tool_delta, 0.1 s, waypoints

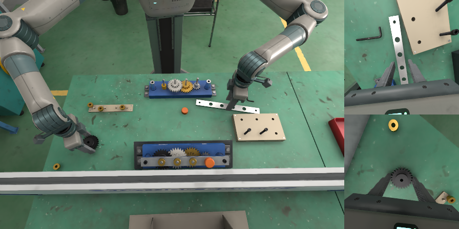R -381 722 216, 0 100 0, -43 0 90, 76. L 264 693 399, 0 100 0, -18 0 -98, 47. Base. Camera 736, -1 90 44, 100 1 0

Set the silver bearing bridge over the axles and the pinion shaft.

R465504461500500500490 L501500499500500500500 B500500500
